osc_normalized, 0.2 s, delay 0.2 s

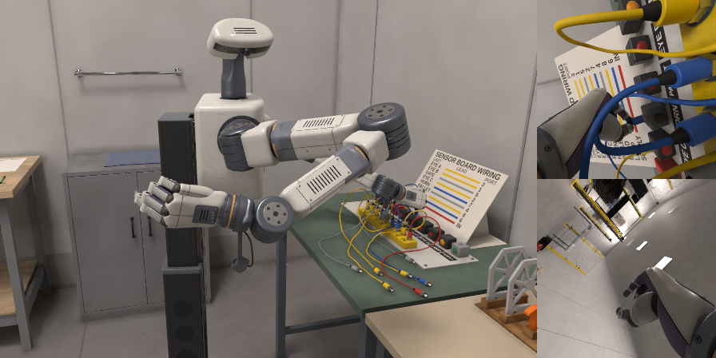R -101 -526 452, -76 60 25, -60 -79 8, 12, tips 15 28 125, 15 66 125, 6 44 74, -10 40 66, -22 39 59. L 751 343 87, 42 74 -52, -87 50 2, 0, tips 13 -38 125, 16 -55 126, 6 -44 65, -9 -41 58, -21 -40 52. Base. Camera 58 -1311 710, 6 96 -29, 100 -7 0

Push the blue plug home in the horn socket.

[0.000, 0.000, 0.000, 0.000, 0.000, 0.000, 0.74, 0.000, 0.000, 0.000, 0.000, 0.000, 0.000, 0.000, 0.000, 0.000, 0.000, 0.000, 0.000, 0.000, 0.000, 0.000, -0.014, -0.032, 0.032, 0.000, 0.000, 0.000, 0.71, -0.003, 0.011, 0.004, -0.006, -0.021, 0.000, 0.000, -0.004, -0.004, -0.006, -0.006, 0.021, 0.000, 0.000, 0.000, 0.000, 0.000, 0.000]
